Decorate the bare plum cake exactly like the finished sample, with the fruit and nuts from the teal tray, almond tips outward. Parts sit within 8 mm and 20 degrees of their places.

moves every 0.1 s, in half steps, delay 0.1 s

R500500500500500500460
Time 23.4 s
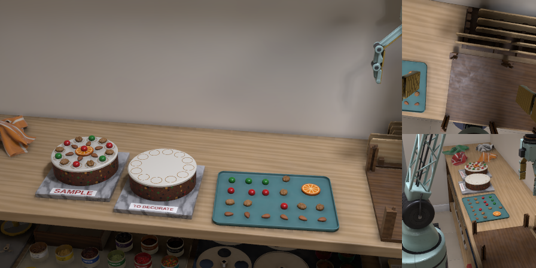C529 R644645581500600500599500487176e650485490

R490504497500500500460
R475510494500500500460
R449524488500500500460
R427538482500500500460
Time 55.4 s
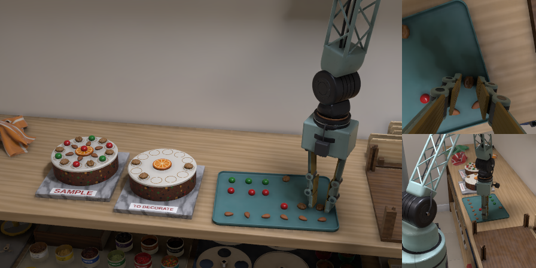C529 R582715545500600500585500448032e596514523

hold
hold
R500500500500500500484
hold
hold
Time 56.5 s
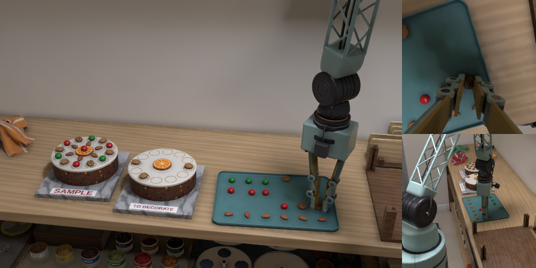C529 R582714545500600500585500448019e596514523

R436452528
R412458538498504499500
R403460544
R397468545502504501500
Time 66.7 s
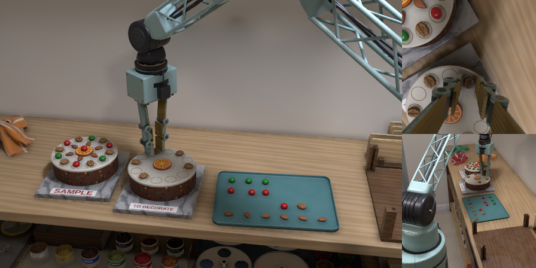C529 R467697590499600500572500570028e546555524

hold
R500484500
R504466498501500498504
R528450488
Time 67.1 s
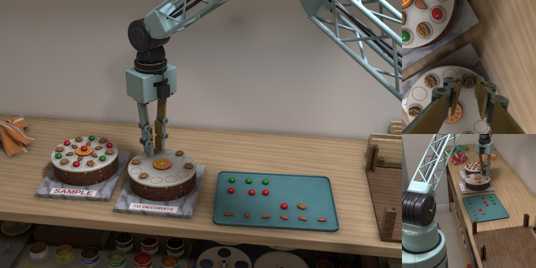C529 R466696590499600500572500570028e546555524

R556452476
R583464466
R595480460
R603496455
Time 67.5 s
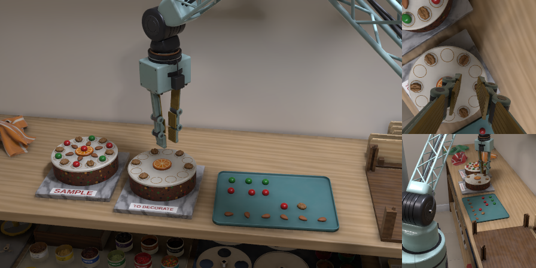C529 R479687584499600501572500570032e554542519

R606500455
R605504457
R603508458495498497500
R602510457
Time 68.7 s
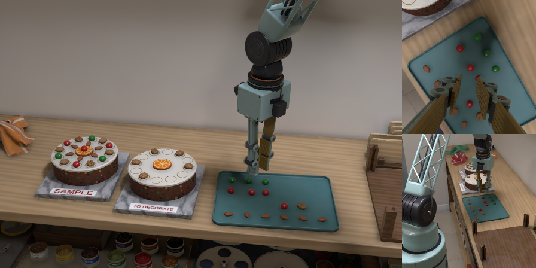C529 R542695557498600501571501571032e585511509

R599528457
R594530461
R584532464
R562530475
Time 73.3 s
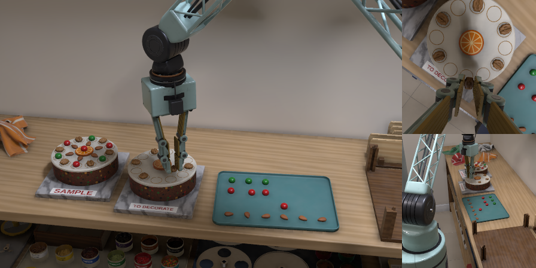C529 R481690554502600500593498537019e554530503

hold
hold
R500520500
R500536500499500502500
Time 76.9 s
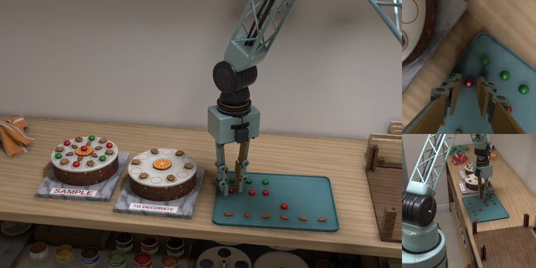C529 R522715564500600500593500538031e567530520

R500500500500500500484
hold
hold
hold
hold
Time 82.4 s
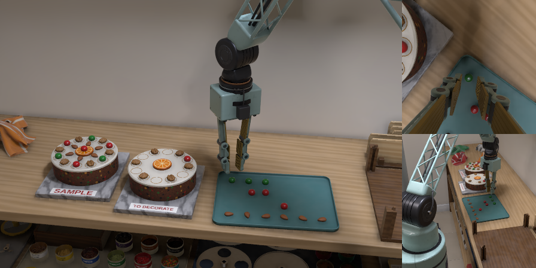C529 R524705578500600500593500538031e573528523

R498534499
R498544499
R501538498
R500528500
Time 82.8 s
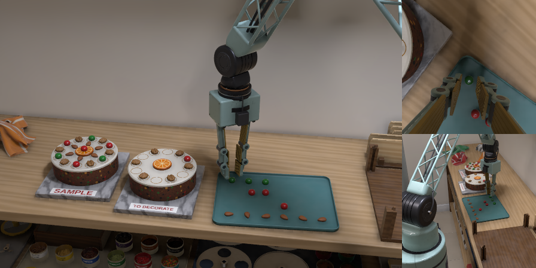C529 R523711578500600500593500538031e571532525

R500518500
R500508500
R500502500
hold
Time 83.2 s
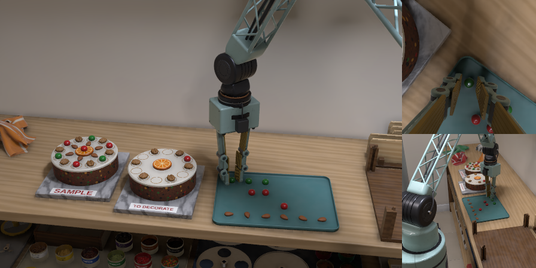C529 R523715578500600500593500538031e569534527

R500500500500498500485
hold
R500500500500500500500
hold
hold
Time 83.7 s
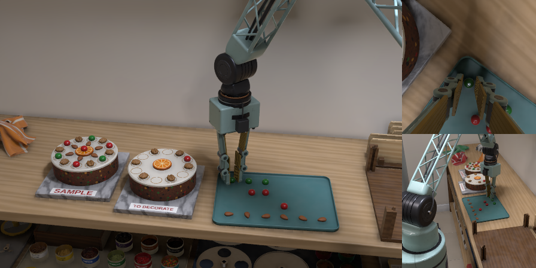C529 R523715578500600500592500538019e570534527

hold
R500500500500500500496
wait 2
R500484500
R498464499
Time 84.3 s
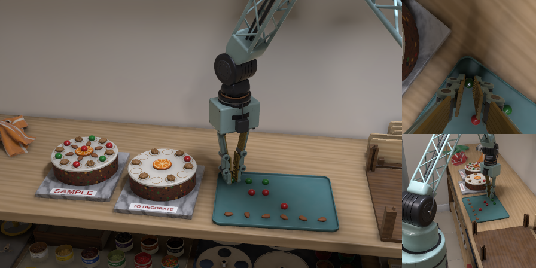C529 R523715578500600500592500538017e569534527

R490438497
R476424495
R450420491
R426430487
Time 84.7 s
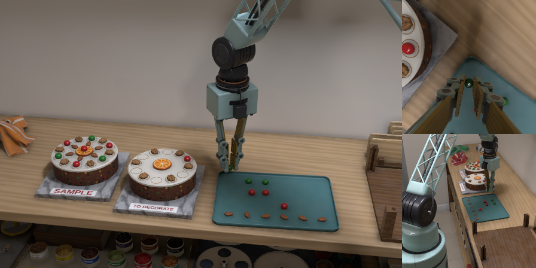C529 R520702577499600501592500538017e572528522

R408446484
R401458481
R396470480
R392478480499502502500
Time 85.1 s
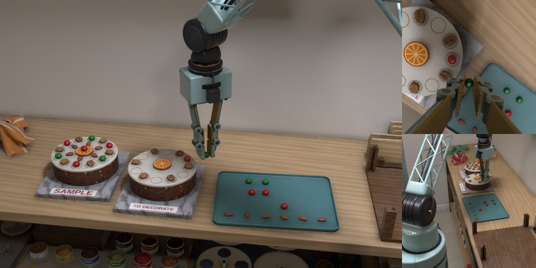C529 R502691574501600500592499538017e567527515

R392484480
R389488480
R391496481
R392500480
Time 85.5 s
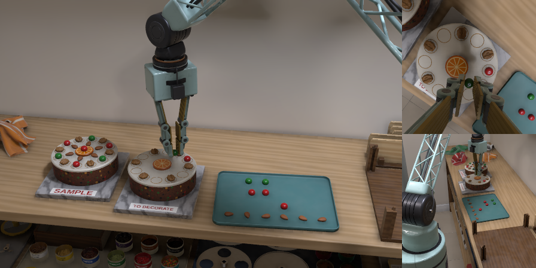C529 R479687570502600499593499537017e556533511

R396508480
R405514482
R430522487
R457524491
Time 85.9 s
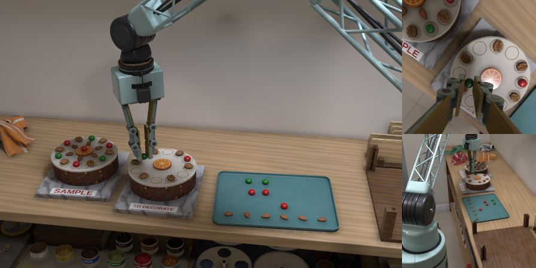C529 R459688566502600499593498537017e544544509

R482516497
R494506501
R500500500
hold
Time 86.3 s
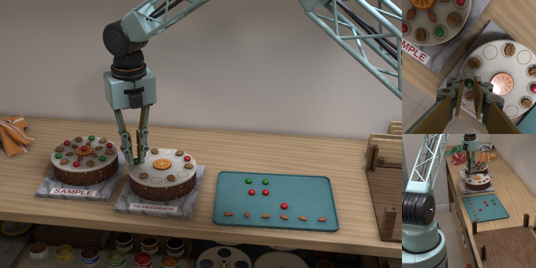C529 R456691565500600500593500537017e541548509

R500504500
R500518500
R500534500
R498536499
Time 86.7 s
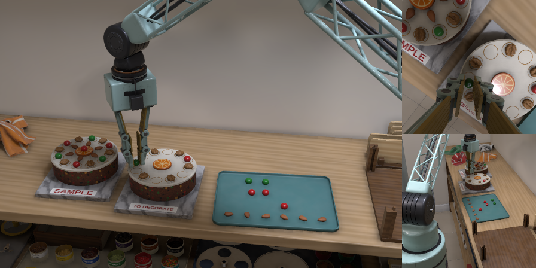C529 R456693565500600499593500537017e541548509

R500524500502500501510
R500512500502500501508
hold
hold
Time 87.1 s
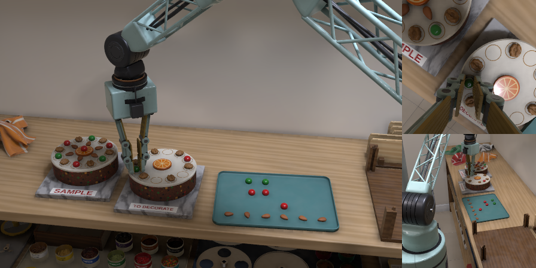C529 R455698565500600500593500537021e539551510

hold
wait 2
R500480500
R504460501500502500506
R532442503
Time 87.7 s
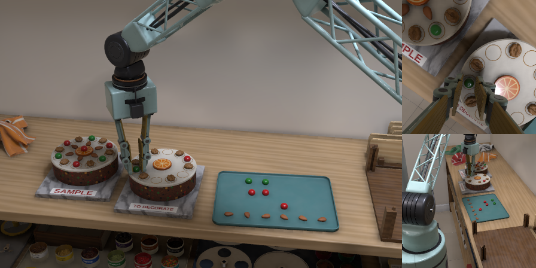C529 R455697565500600500593500537025e539550510

R563444508500504500500
R592456512500504500500
R608476513498506499500
R618496513
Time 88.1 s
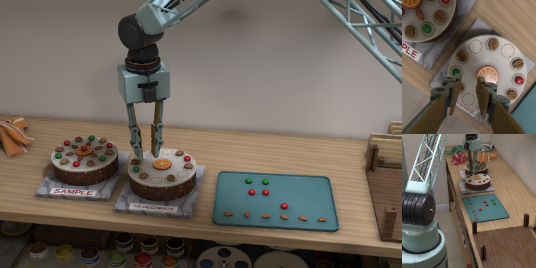C529 R467686566499600501594501535031e549538508

R620502514498506496500
R618506513500506497500
R618512513500506497500
R620516514498506496500
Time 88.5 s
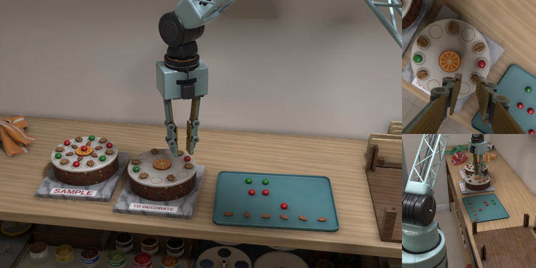C529 R491686569498600501595501532031e563526510

R616520513498506496500
R616522513498506496500
R616526513499506494500
R614530515499506494500
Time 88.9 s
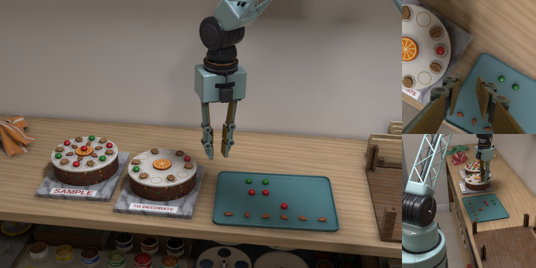C529 R515690571498600500596502528031e575520513

R611536513501506496500
R604542513
R593548510500504497500
R566546508500504497500
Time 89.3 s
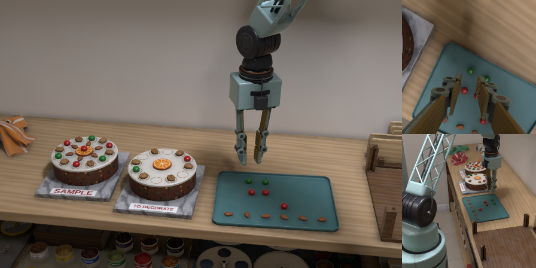C529 R538697574498600500597501524031e584518519

R538540505
R513524502501502496500
hold
hold
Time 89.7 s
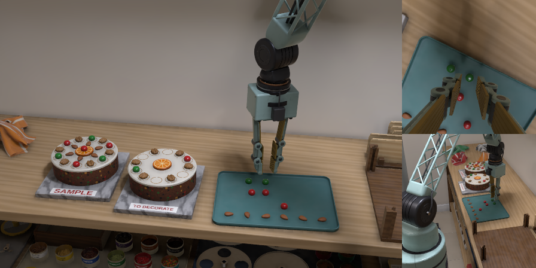C529 R548705575499600500598501522031e587521525

hold
R500518500
R500534500
R500544500
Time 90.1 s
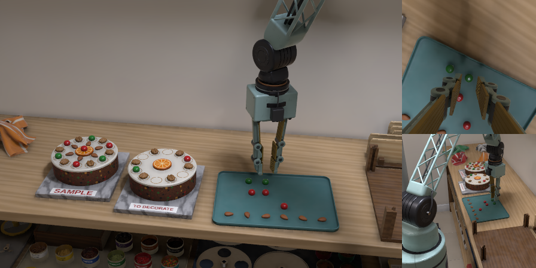C529 R548706575500600500598500522031e586521525

R500538500
R500528500
R500520500
hold
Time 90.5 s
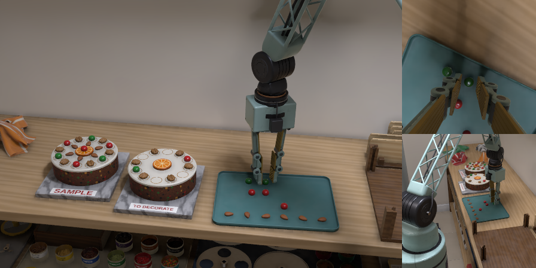C529 R548714575500600500598500521031e583526529

hold
hold
R500500500500500500484
hold
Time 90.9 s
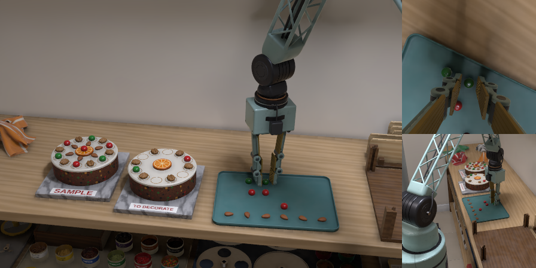C529 R548715575500600500598500521031e582527529

hold
hold
hold
hold
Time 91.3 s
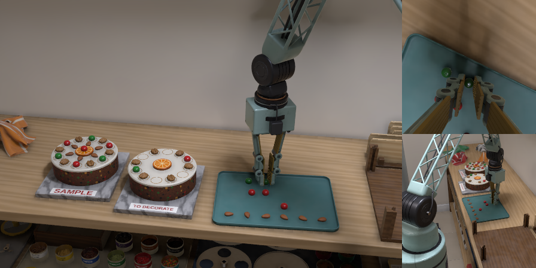C529 R548715575500600500598500521018e582527529

R501500498500500500496
hold
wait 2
R498484499
R494466498500502500500
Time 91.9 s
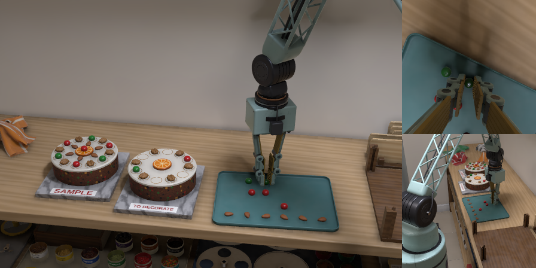C529 R548715575500600500598500521017e582527529

R475448494500510500500
R449444488500520500500
R425444481498526499500
R413450477498530499500
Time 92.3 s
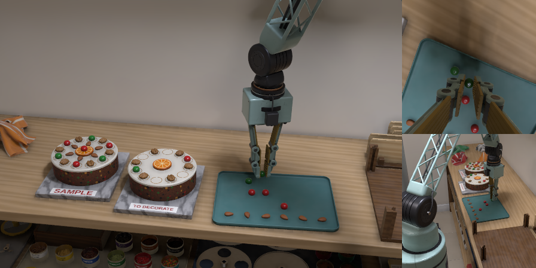C529 R543706574500600500599500514017e583522523

R404458476500532500500
R403460475499532502500
R400466475499532502500
R400470475498532503500
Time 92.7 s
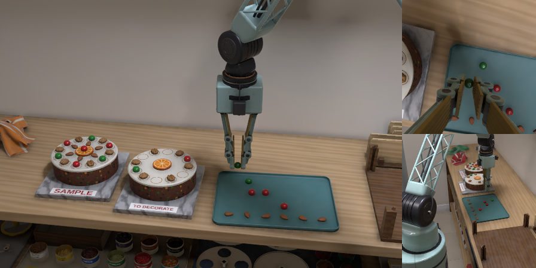C529 R524696569501600501600499492017e575520515

R398474474500532503500
R400478475500532503500
R403484475500530503500
R412494479499528504500
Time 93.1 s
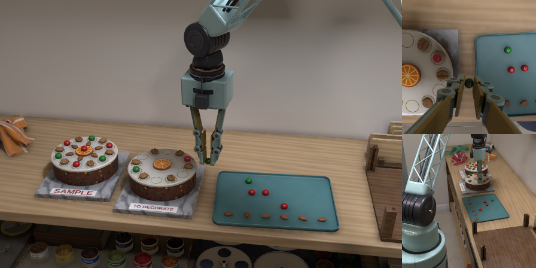C529 R503690564502600500595499468017e566523509

R434502482499522504500
R458512490499514504500
R481512496
R496506499500502503500
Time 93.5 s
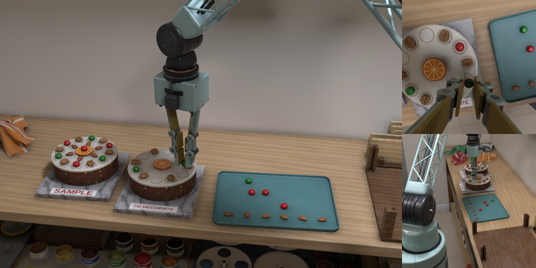C529 R489690560502600500589499454017e558528507

R500500500
hold
R500502500
R501518498
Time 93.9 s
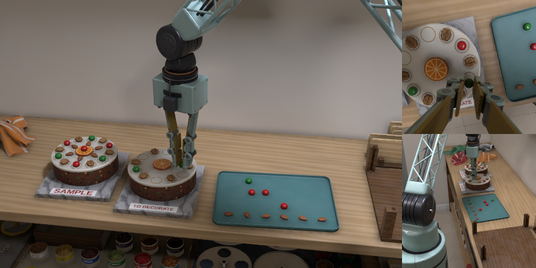C529 R488691560500600500588500453017e558528507

R500534500
R500538500
R500524500499500502510
R500510500500500503507
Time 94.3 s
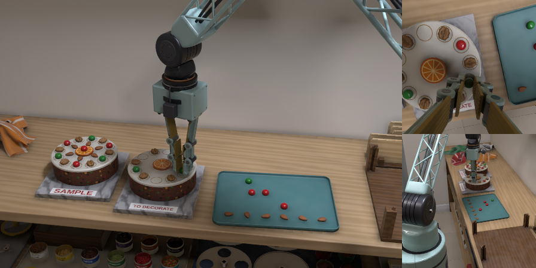C529 R488696560501600500588499453017e556531508

hold
hold
hold
hold
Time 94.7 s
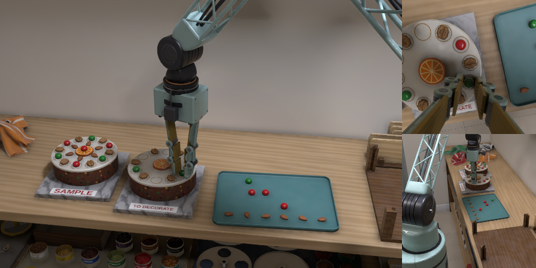C529 R488698560500600500588500453025e556531508

R500500500
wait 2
R500482500
R503462500500500500506
R517440500500504500500
R536440501498510499500
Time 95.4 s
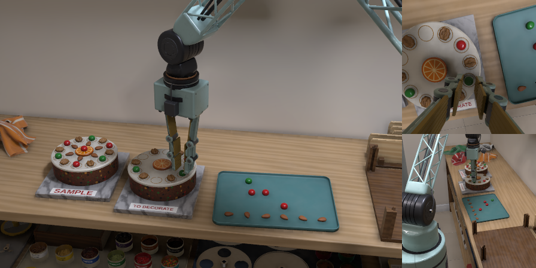C529 R489692560499600500588501453027e558529507

R568462504498514499500
R597498505498518499500
R610526504498520499500
R610534504500520497500
